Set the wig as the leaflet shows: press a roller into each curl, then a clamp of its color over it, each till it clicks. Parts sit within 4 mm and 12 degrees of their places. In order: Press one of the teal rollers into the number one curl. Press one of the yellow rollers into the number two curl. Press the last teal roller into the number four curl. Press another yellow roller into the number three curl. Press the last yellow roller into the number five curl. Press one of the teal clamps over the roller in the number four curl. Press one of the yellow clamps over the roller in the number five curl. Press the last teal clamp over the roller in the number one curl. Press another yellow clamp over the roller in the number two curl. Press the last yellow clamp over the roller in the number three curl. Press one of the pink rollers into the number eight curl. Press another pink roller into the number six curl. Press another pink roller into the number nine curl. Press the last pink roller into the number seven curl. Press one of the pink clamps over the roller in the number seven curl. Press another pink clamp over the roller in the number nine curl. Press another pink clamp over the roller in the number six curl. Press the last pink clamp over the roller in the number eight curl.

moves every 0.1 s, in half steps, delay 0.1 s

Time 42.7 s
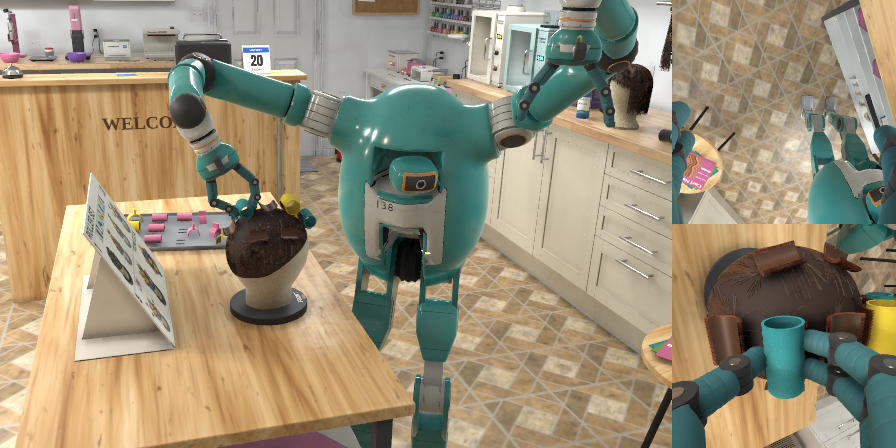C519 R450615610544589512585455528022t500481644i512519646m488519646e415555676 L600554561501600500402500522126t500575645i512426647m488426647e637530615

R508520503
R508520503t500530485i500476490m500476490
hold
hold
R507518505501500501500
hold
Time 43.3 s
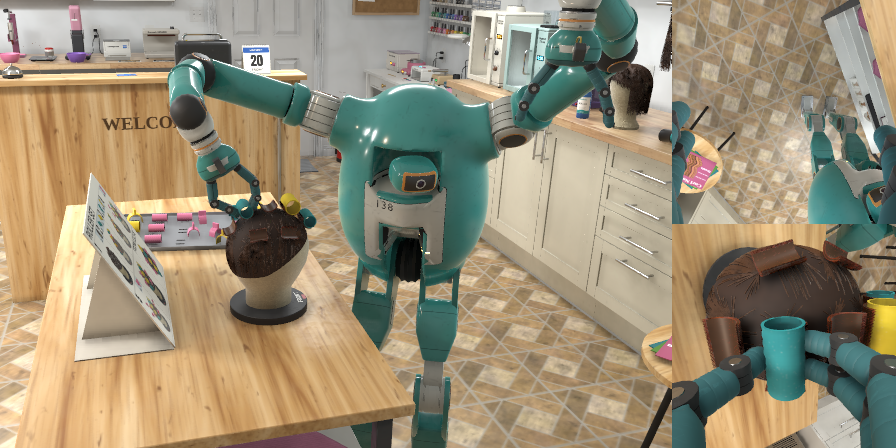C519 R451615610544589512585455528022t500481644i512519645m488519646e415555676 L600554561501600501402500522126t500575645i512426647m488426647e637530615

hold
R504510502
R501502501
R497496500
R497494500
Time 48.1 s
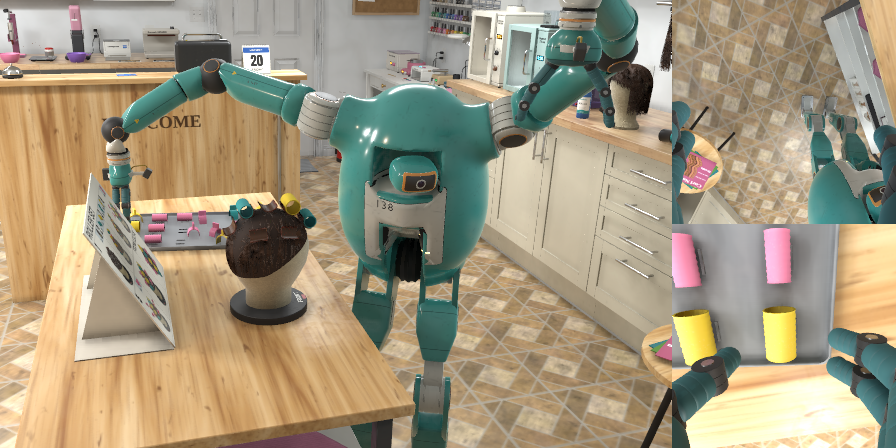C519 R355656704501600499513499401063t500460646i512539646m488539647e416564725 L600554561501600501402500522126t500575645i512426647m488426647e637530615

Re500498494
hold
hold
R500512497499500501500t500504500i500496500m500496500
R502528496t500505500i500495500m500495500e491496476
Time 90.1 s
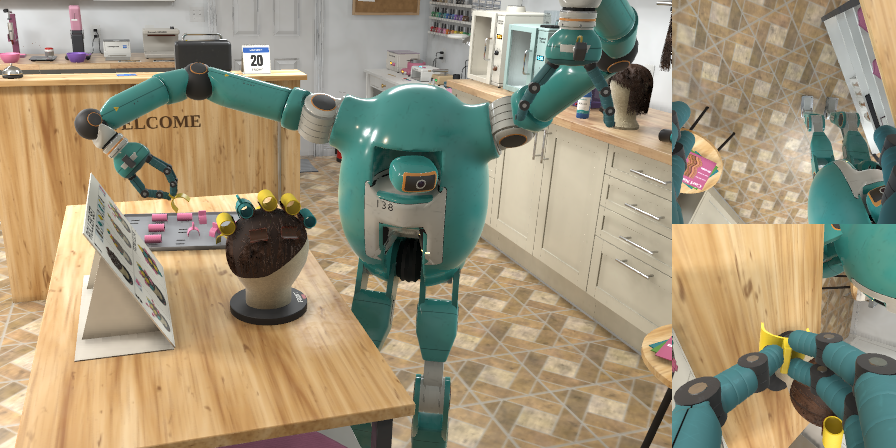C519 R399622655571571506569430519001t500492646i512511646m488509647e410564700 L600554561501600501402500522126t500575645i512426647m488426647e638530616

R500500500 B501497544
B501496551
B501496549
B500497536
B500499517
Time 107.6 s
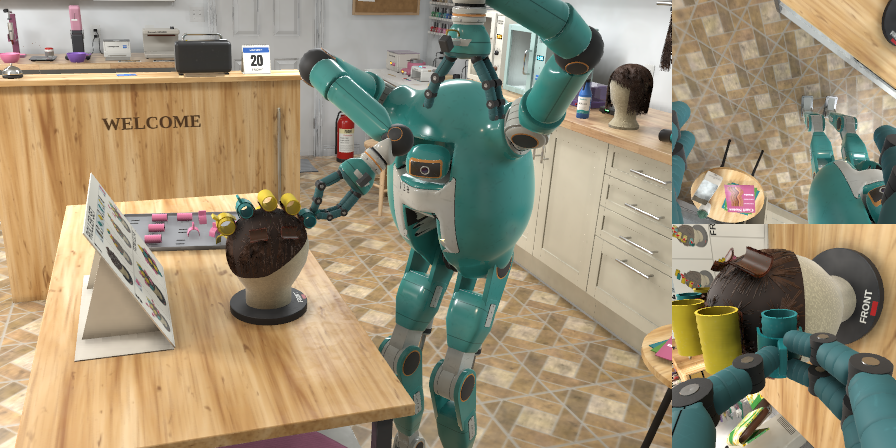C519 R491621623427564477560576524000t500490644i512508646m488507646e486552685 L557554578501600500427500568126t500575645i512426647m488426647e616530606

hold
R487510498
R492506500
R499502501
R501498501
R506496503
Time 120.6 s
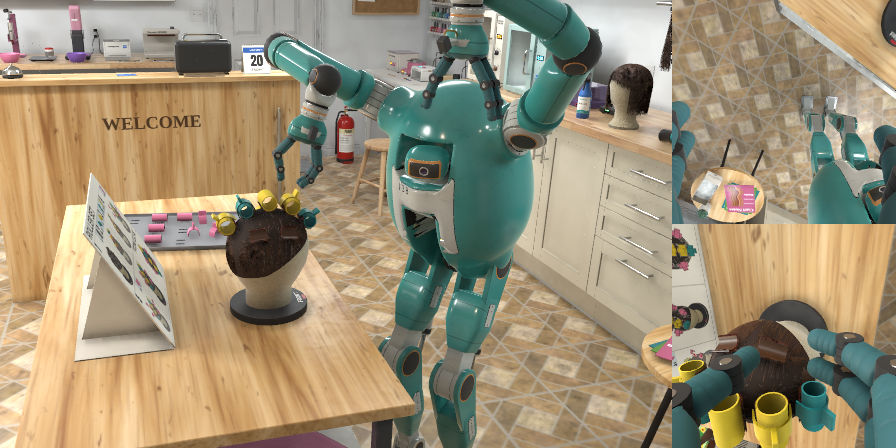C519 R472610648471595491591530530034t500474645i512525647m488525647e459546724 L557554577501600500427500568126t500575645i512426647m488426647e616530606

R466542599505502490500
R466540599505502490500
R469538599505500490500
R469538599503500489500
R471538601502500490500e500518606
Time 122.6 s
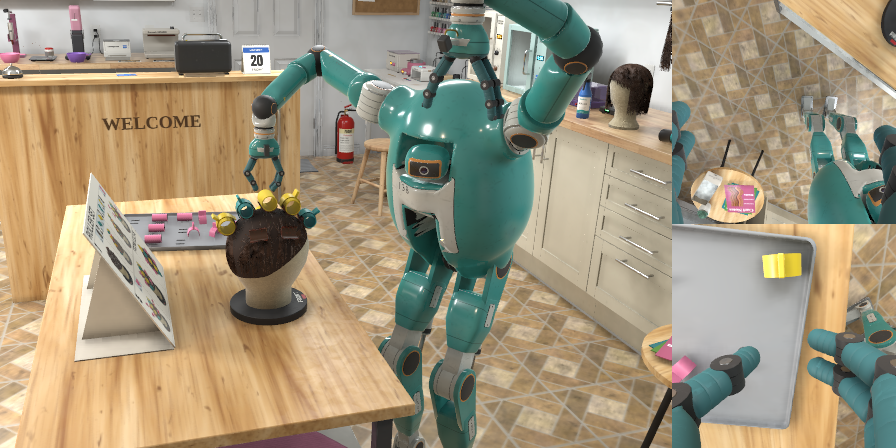C519 R444648759498600499596502529034t500474645i512525647m488525647e487562815 L557554577501600500427500568126t500575645i512426647m488426647e616530606

R490528548
R495524530501500499500
R498514515
hold
hold
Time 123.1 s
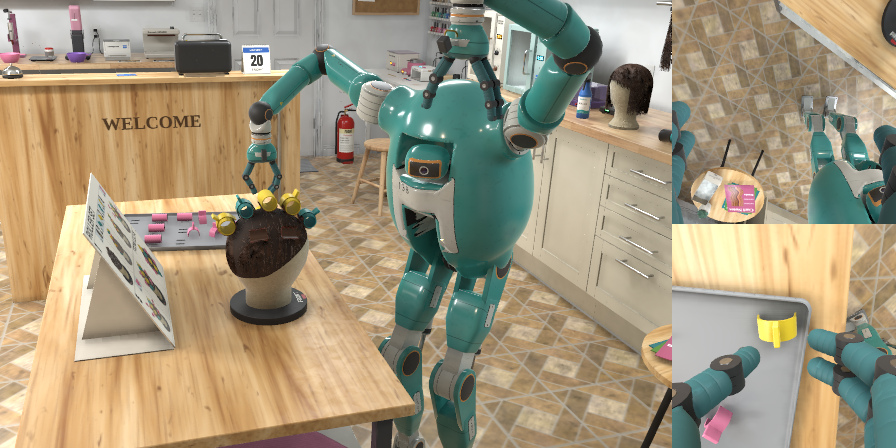C519 R442654769500600500596500529034t500474645i512525647m488525647e488562816 L557554577501600500427500568126t500575645i512426647m488426647e616530606

hold
hold
R496512498t500504500i500495500m500495500
R493522495t500505500i500494500m500494500
R492528494t500505500i500494500m500494500
R492530494t500505500i500494500m500494500e479508489
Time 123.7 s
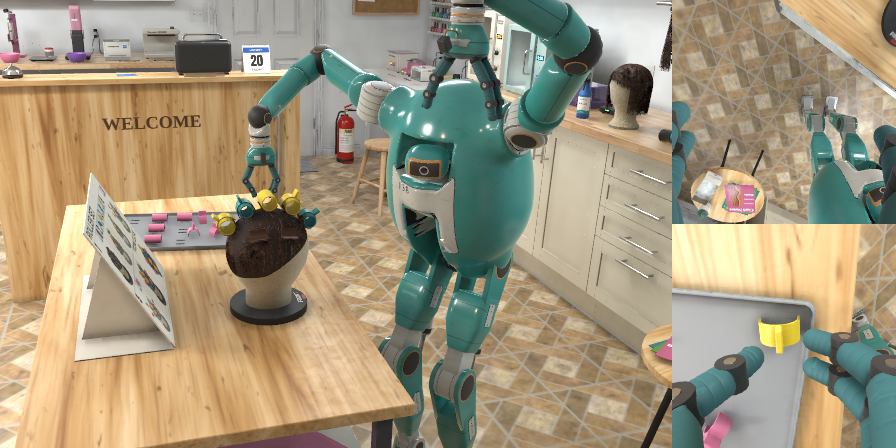C519 R441658768500600500596500528025t500478645i512520647m488520647e485561814 L557554577501600500427500568126t500575645i512426647m488426647e616530606

R494528497t500505500i500494500m500494500
R497522500t500505500i500494500m500494500
R501518501t500505500i500494499m500494499
R500514500t500505500i500494499m500494499
Rt500505500i500494500m500494500
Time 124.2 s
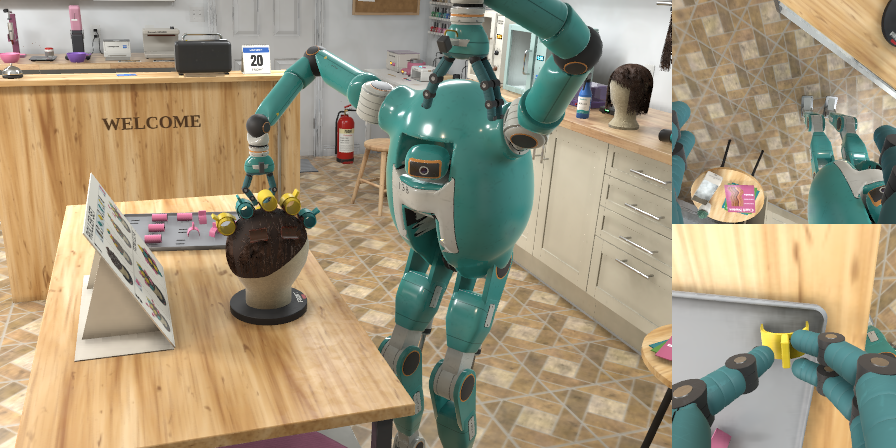C519 R440664767500600500596500528009t500486645i512511647m488511646e481562812 L557554577501600500427500568126t500575645i512426647m488426647e616530606

Rt500505500i500495500
Rt500505500i500495500m500495500
Rt500502499i500498499m500498499
R500498500t500506497i500495498m500496498
R500482500t500510495i500493496m500493496
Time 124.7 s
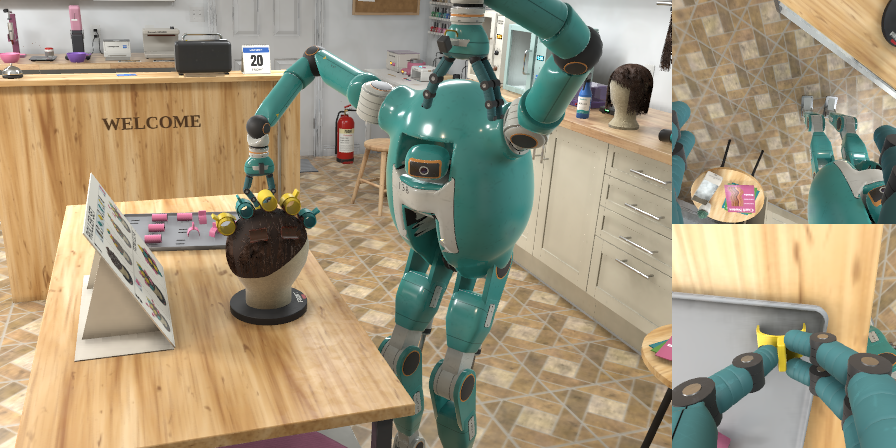C519 R440664767500600500596500528003t500488646i512508647m488508647e481562812 L557554577501600500427500568126t500575645i512426647m488426647e616530606

R499464499t500511495i500492496m500492496
R502442496t500511495i500491496m500492496
R503430489499494499500m500492497
R503432470500482500500i500492497e512504508
R506444451500470500500
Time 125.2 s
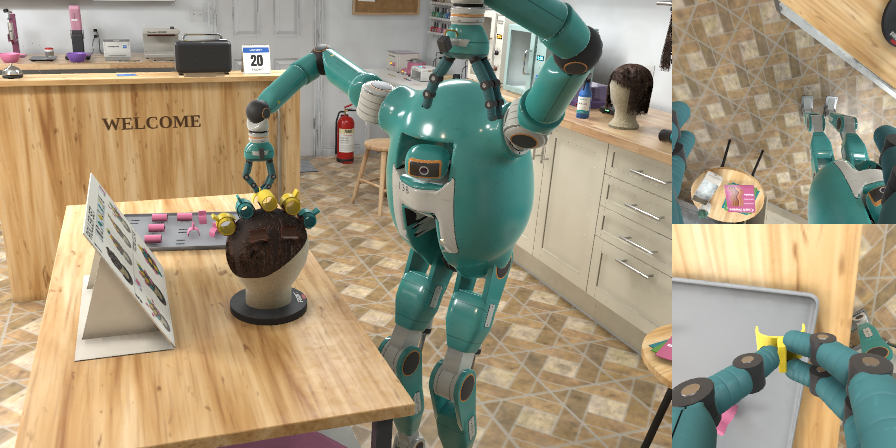C519 R440649765499600500594501534002t500489645i512508646m488508646e487562815 L557554577501600500427500568126t500575645i512426647m488426647e616530606

R508458438500464500500
R510470434500462500500
R508476435500462500500
R508476435500462500500
R508474435500462500500
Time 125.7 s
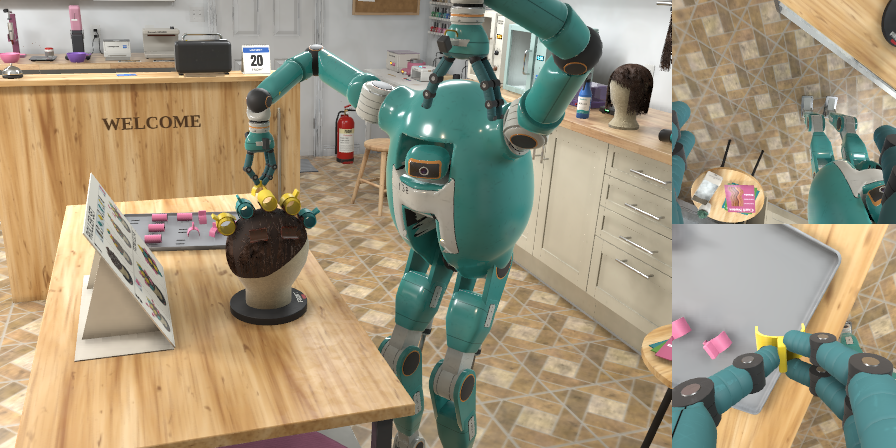C519 R443640747499600500577501564002t500489645i512508647m488508646e479562810 L557554577501600500427500568126t500575645i512426647m488426647e616530605

R510474434499462499500
R510476434499462499500
R510476437500462500500
R508474435500462500500
R508474435500462500500
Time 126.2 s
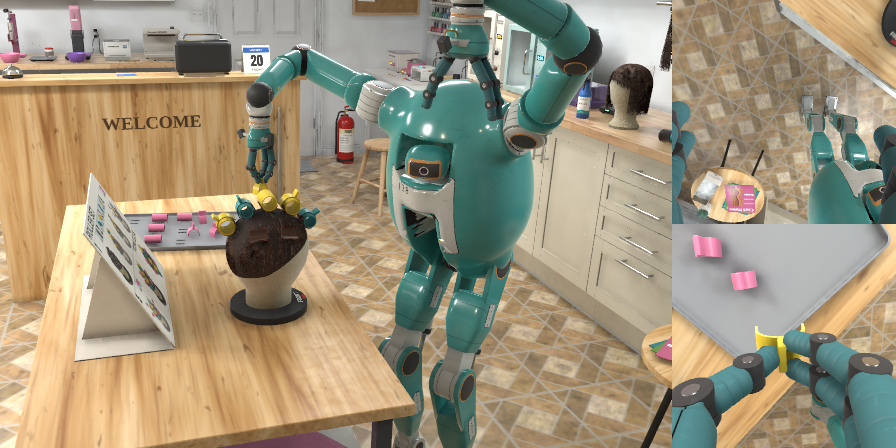C519 R445633730499600500549501587002t500489645i512508647m488508646e469560799 L557554577501600500427500568126t500575645i512426647m488426647e616530606

R510476437500462500500
R510476434499462501500
R508474435499462501500
R510476437500462500500
R511476435501462501500e474484442
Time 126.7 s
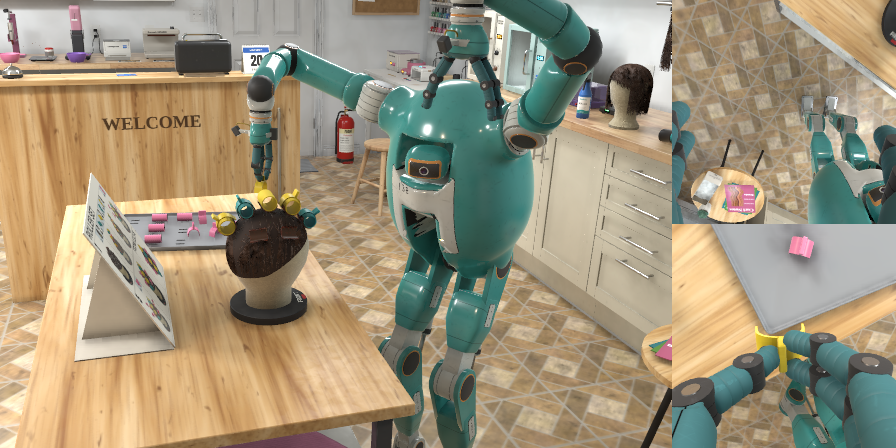C519 R448626712498600499515501599002t500489645i512508647m488508646e460559786 L557554577501600500427500568126t500575645i512426647m488426647e616530606

R508474435501462501500
R508474435500462500500
R510476437500462500500
R508474435499462501500
R510474434499462501500
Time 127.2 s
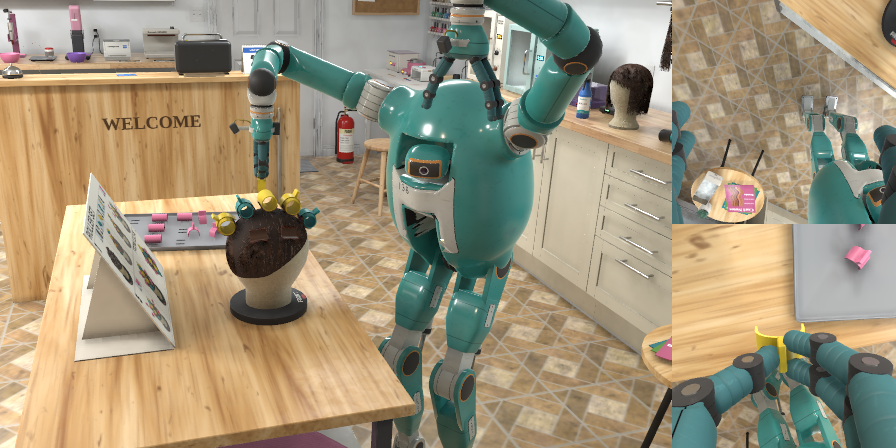C519 R451619695497600499478500598002t500489645i512508647m488508646e454555769 L557554577501600500427500568126t500575645i512426647m488426647e616530606

R511476435501462501500
R511476435501462501500
R510476437501462501500e495488436
R508474435500462500500e501482436
R508474435500462500500e501490436
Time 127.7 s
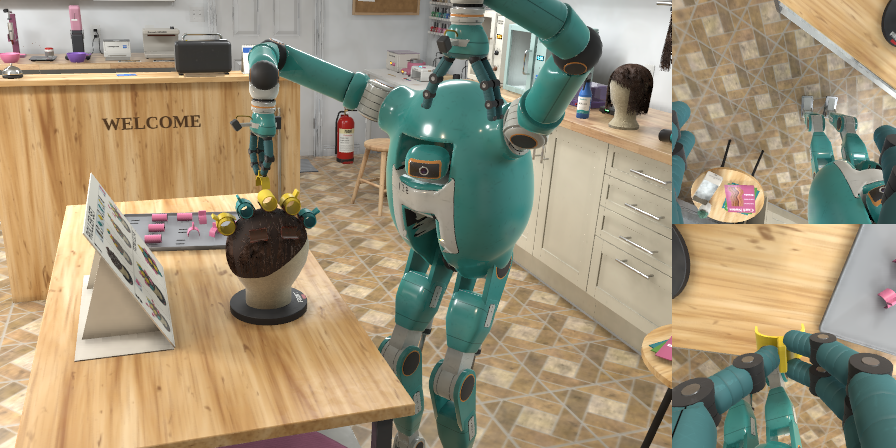C519 R453612677497600499445499584002t500489645i512508647m488508646e452552752 L557554577501600500427501568126t500575645i512426647m488426647e616531605

R508474435501462501500e502494438
R511480435501462501500e505494435
R511474435501462501500
R510472437501462501500
R511476435500462500500
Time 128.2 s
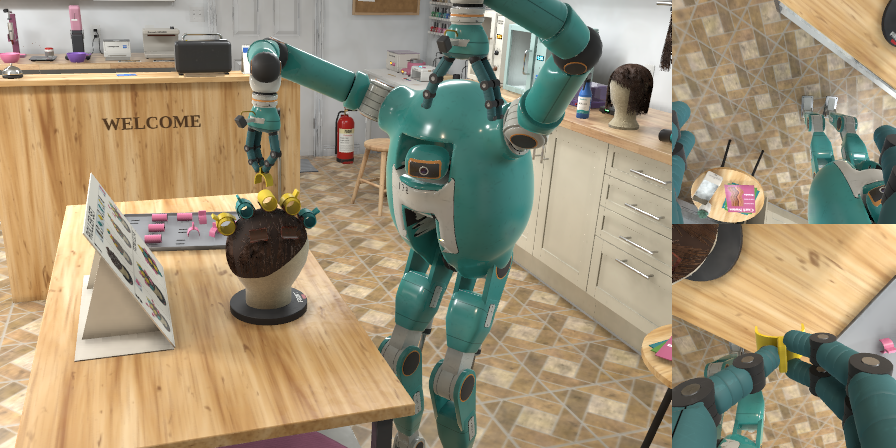C519 R456605660496600499419497559002t500489645i512508647m488508646e454550734 L557554577501600500427500568126t500575645i512426647m488426647e616530606

R510476434499462501500
R508476435500462503500
R510474437501462501500
R510474437501462501500
R511474435501462501500
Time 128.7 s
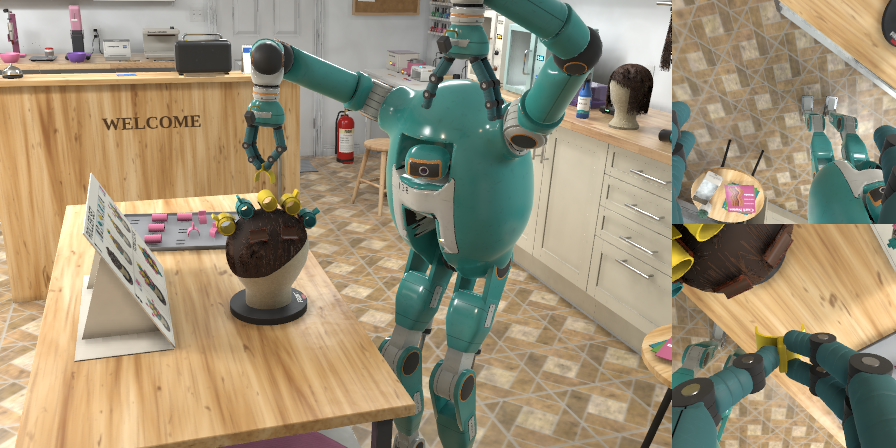C519 R458598642495600499404496527002t500489645i512508647m488508646e460550717 L557554577501600500427500568126t500575645i512426647m488426647e616530606

R511476435501462501500
R508476435501462501500
R508474435501462501500
R511474435500462503500
R511478438500464503500
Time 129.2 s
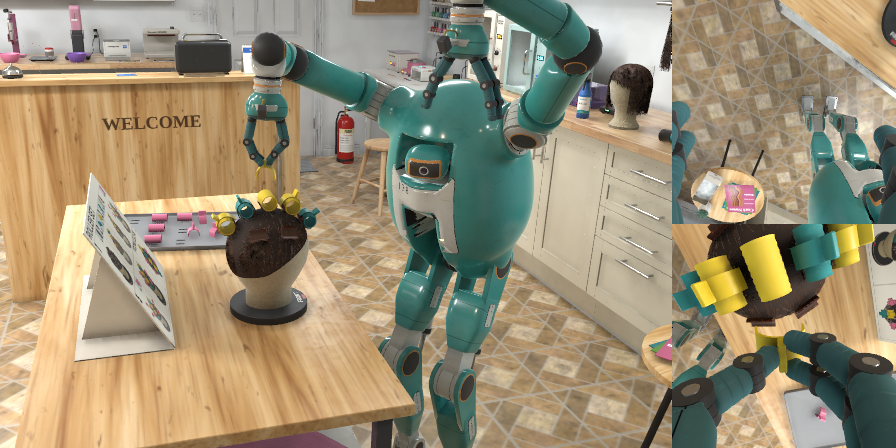C519 R461591625495600498401495491002t500489645i512508647m488508646e472550698 L557554577501600500427500568126t500575645i512426647m488426647e616530606

R509488445501468501500
R507500455501474501500
R503516470501482501500
R499526484500490503500
R497520494
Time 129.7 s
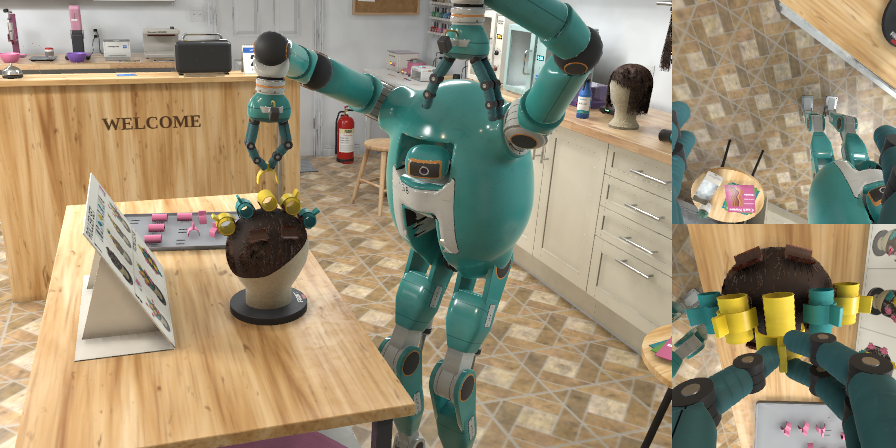C519 R463593614494600498405494470002t500489645i512508647m488508646e484554685 L557554577501600500427500568126t500575645i512426647m488426647e616530606

R499506499
R500500500500500500500
hold
hold
R501508499499498499500
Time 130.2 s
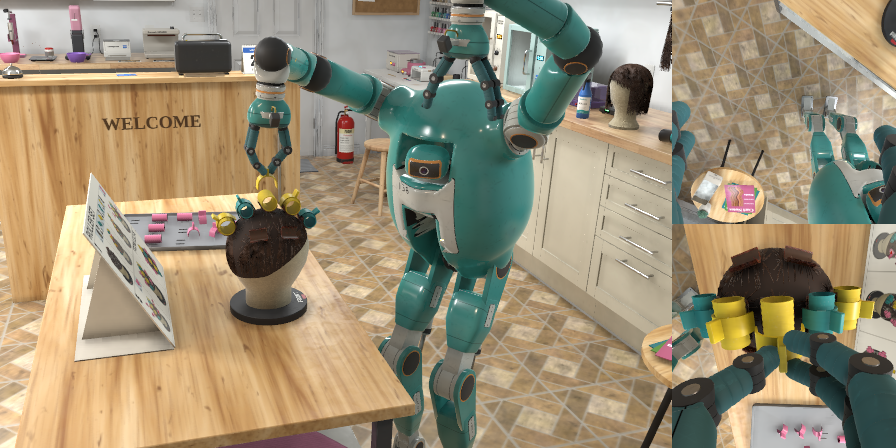C519 R463594614494600498405494470002t500489645i512508647m488508646e484555685 L557554577501600500427500568126t500575645i512426647m488426647e616530606

R501516499497498500500
R501524499497498500500
R501526499497498500500
R501528499
R501526499
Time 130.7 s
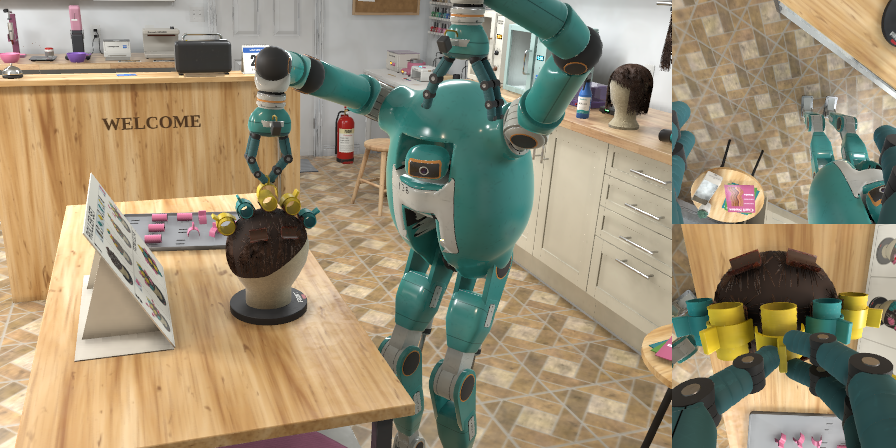C519 R463600614494600496405493469002t500489645i512508647m488508646e479557688 L557554577501600500427500568126t500575645i512426647m488426647e616530606

R500526500
R500524500
R500520500
R501524499
R501524499
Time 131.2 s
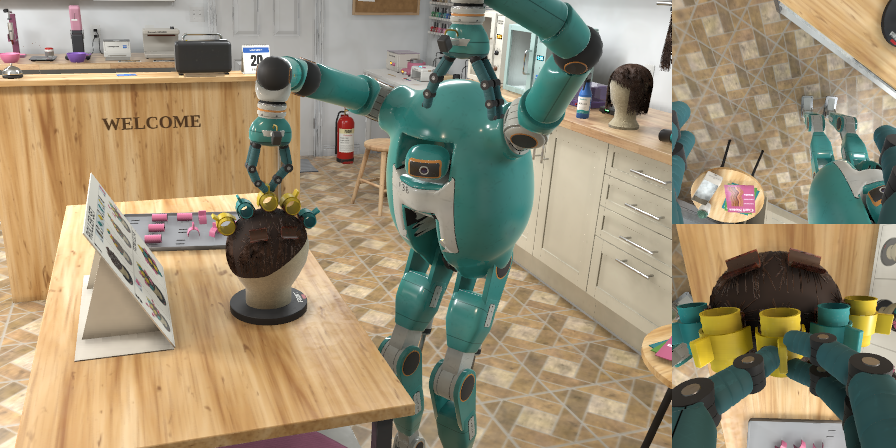C519 R463604614494600495405492469001t500490644i512508647m488508646e477558689 L557554578501600500427500568126t500575645i512426647m488426647e616530606

Rt500509497i500490496m500491496
hold
hold
R501510499
R501502499
R501496499t500509496i500491496m500491497
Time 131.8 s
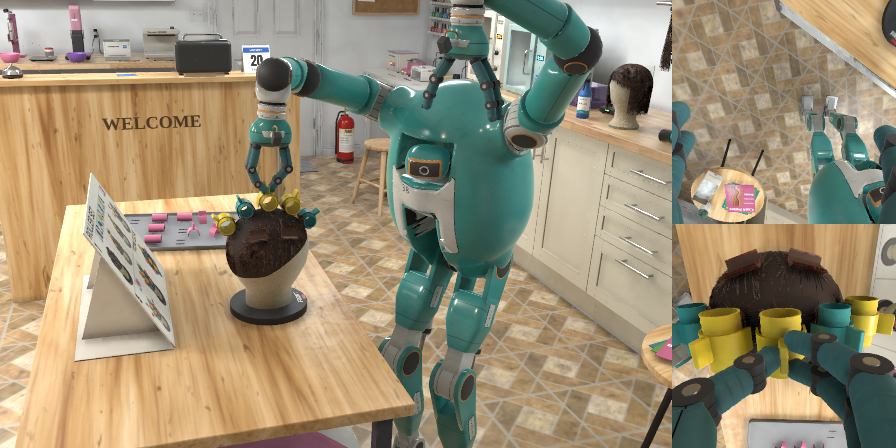C519 R463604614494600496405493469001t500490645i512508647m488508646e477558689 L557555577501600500427500568126t500575645i512426647m488426647e616531605

R501492499
hold
hold
hold
hold
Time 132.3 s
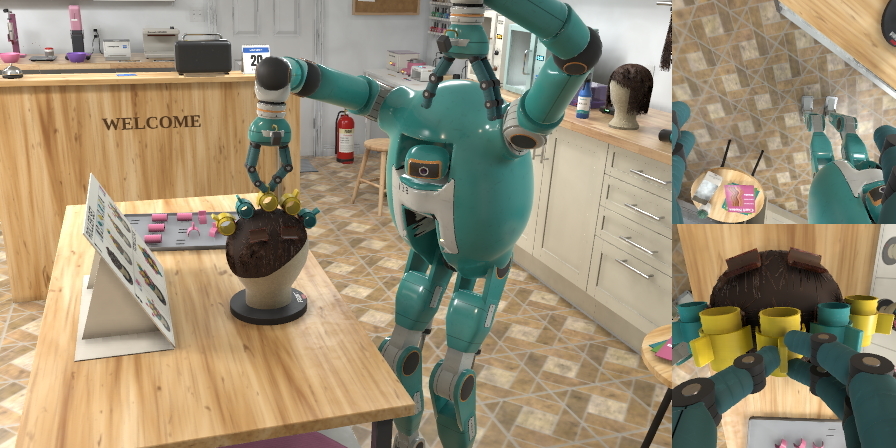C519 R463603614494600496405493469002t500490645i512508647m488508647e478558689 L557554577501600500427500568126t500575645i512426647m488426647e616530606

R501498499t500508497i500493498m500493497
R501502499t500503499i500498499m500498499
Rt500499500i500501500m500501500
Rt500498500i500502500m500502500
R500502500t500497500i500503500m500503500
R500498500t500496500i500504500m500504500
R499484501t500488500i500512499m500513499
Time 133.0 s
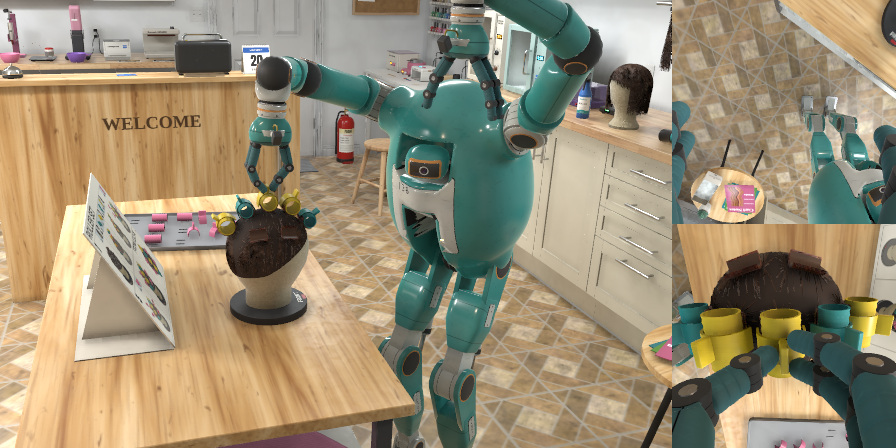C519 R463603613494600496405493469009t500486645i512512647m488512647e478558688 L557554577501600500427500568126t500575645i512426647m488426647e616530606

R495470507500502500500t500481500i500519499m500520499
R484466523500508500500t500481500i500520500m500520500
R471476543500514497500i500514500
R458504563500522497500
R447532579499528496500e427498583
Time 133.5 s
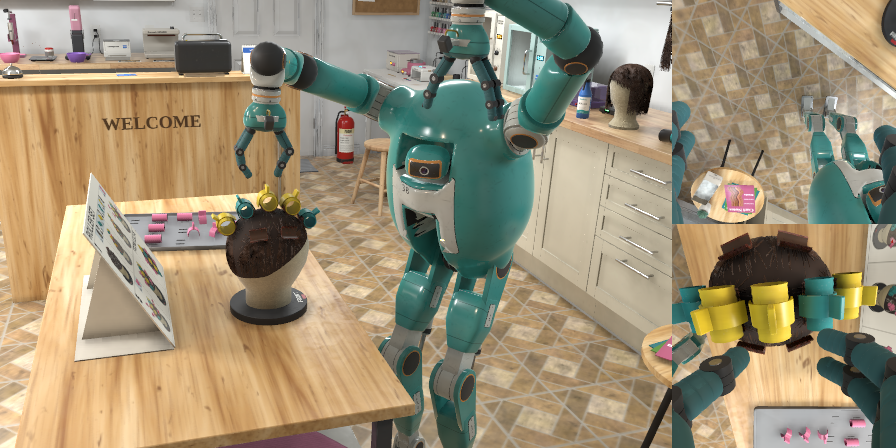C519 R458597622495600496403494478052t500465646i512533647m488533647e471554697 L557554577501600500427500568126t500575645i512426647m488426647e616530606

R443544586500528494500
R444544587500530494500
R446546586502530496500
R447544584502530496500
R447542584500530494500
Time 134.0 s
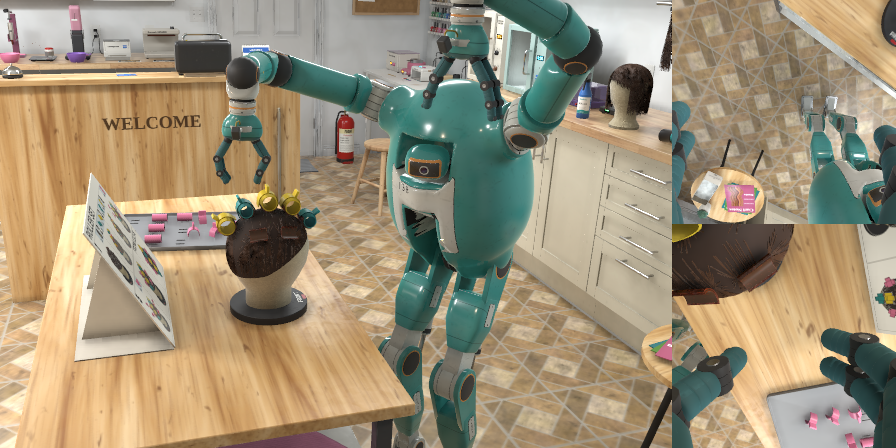C519 R443609645498600497400498506053t500464645i512534647m488534647e455557720 L557554577501600500427500568126t500575645i512426647m488426647e616530606

R447544587500530494500
R447544590502530496500
R447544590502530496500
R449540586502530496500e489508573
R450540587503530497500
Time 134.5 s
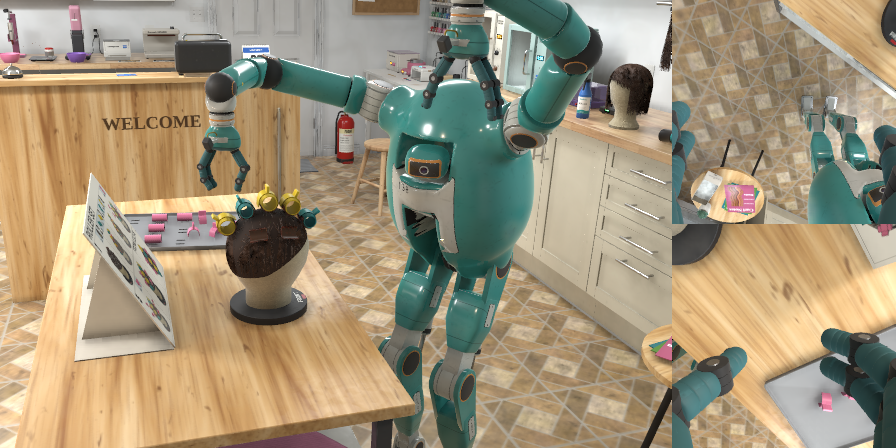C519 R428621669501600498406502534053t500464645i512534647m488534647e449562741 L557554577501600500427500568126t500575645i512426647m488426647e616530606

R450540587503530497500
R448540589501532499500
R448540589501532499500
R450540590503532497500
R451540591503532497500
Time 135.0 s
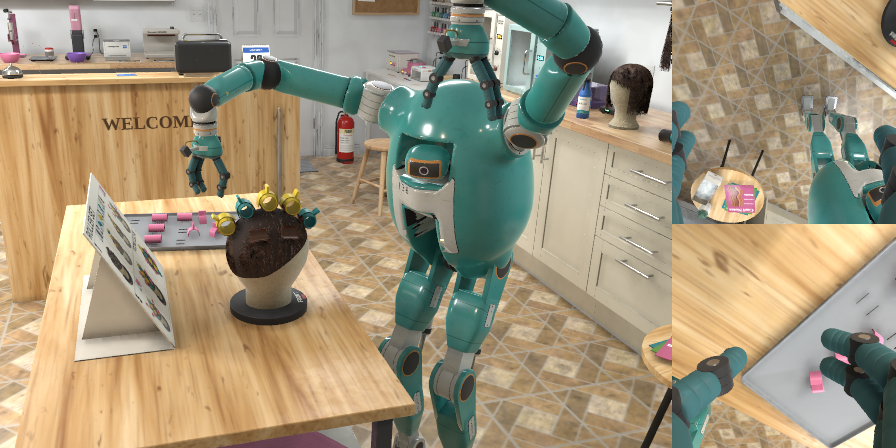C519 R415632693503600499420503561053t500464645i512534647m488534647e449565758 L557554577501600500427500568126t500575645i512426647m488426647e616530606

R451538591501532499500
R450536590501532501500
R451536591503532500500e508506539
R451536591503532500500e509506533
R452536593501534501500e507508531
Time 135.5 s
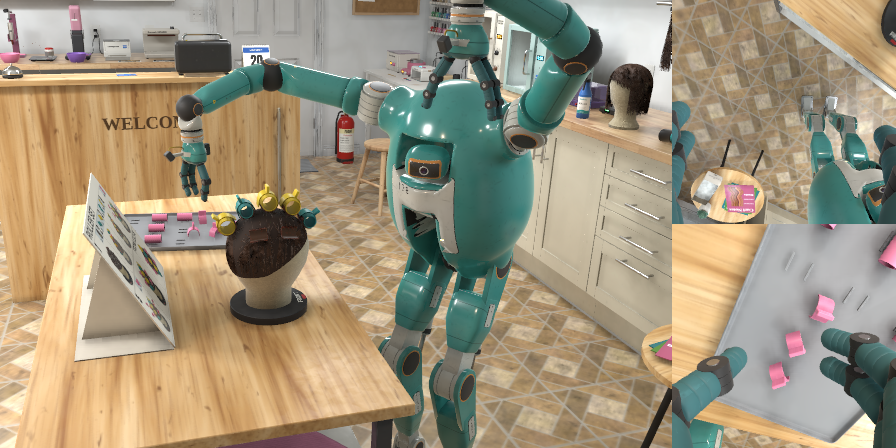C519 R401642718504600500442503582053t500464645i512534647m488534647e450568769 L557554577501600500427500568126t500575645i512426647m488426647e616530605

R451534594501536501500e506508524
R452534593503534503500
R454532592501534504500
R457532589501534504500
R462530576501530504500
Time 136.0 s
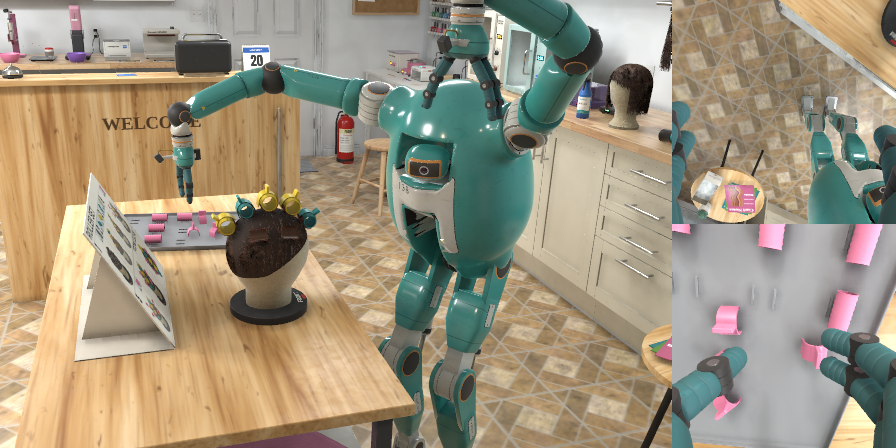C519 R388651743502600499472501596053t500464645i512534647m488534647e451572775 L557554577501600500427500568126t500575645i512426647m488426647e616530606

R471532563501524504500
R480530543500516503500
R486526526500510503500
R494516511
hold
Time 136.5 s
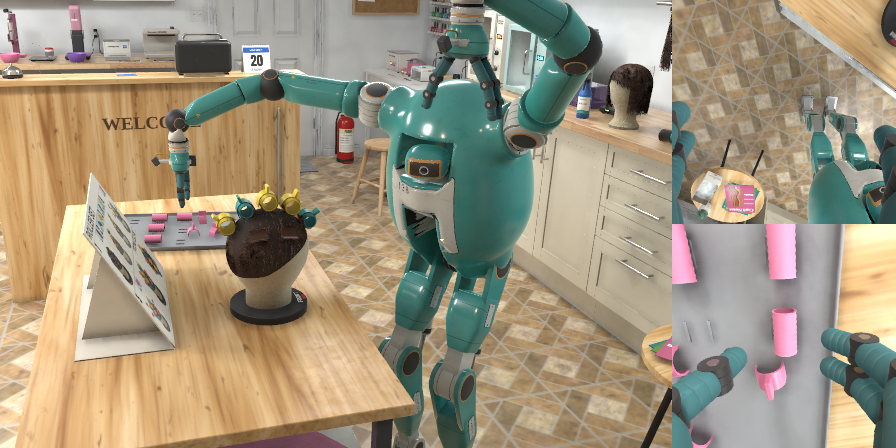C519 R383658754500600499486501599053t500464645i512534647m488534647e451576775 L557554577501600500427500568126t500575645i512426647m488426647e616530606

hold
hold
R501512499501500499500t500504500i500496500m500495500
R501526499501502499500t500505500i500495500
R504536499t500505500i500495500m500494500
R503536500t500505500i500495500m500494500
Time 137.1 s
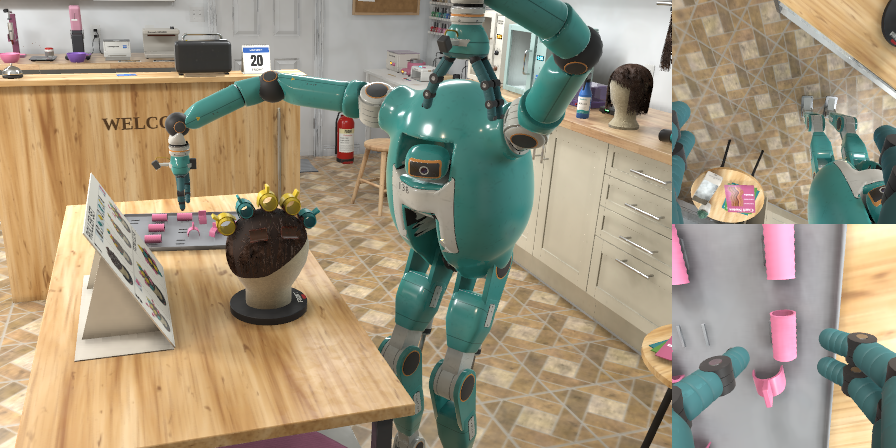C519 R383662753500600500486500599046t500468646i512531647m488530647e450578774 L557554577501600500427500568126t500575645i512426647m488426647e616530606

R501534499t500505500i500495500m500494500
R501528499t500505500i500495500m500494500
R500522500t500505500i500495500m500494500
R500516500t500505500i500495500m500494500
Rt500505500i500495500m500494500
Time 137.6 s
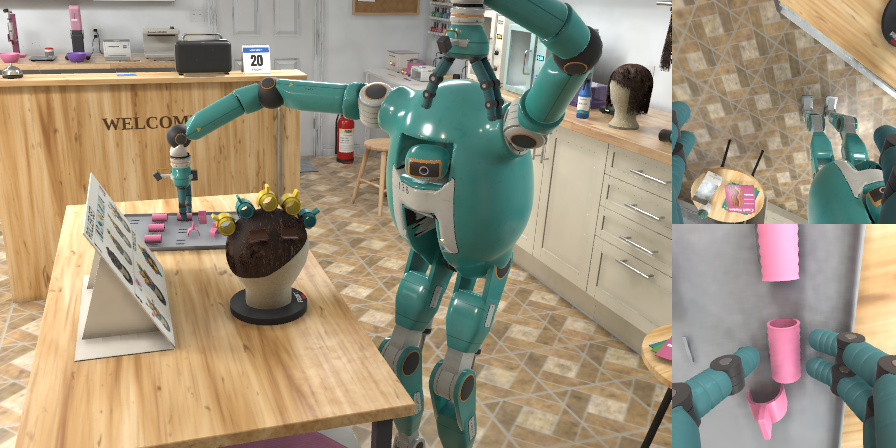C519 R384670753500600500486500599031t500475646i512524647m488522647e449582772 L557554577501600500427500568126t500575645i512426647m488426647e616530606

R500502500t500505500i500495500m500494500
Rt500505500i500495500m500494500
Rt500501500i500495500m500497500
R500496500i500495500m500499499
R500482500t500507498i500496499m500493498
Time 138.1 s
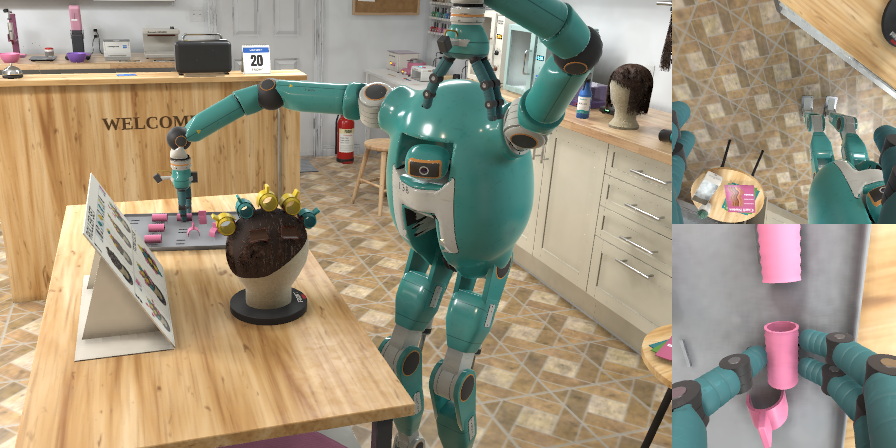C519 R384670753500600500486500599021t500479646i512518647m488517648e449582772 L557554577501600500427500568126t500575645i512426647m488426647e616530606

R500464500t500520492i500488495m500484494
R502442496t500531485i500480491m500476490
R509428486497500500500t500533482i500477489m500474487
R528432463493500501500i500476489m500473487
R548444440489500502500
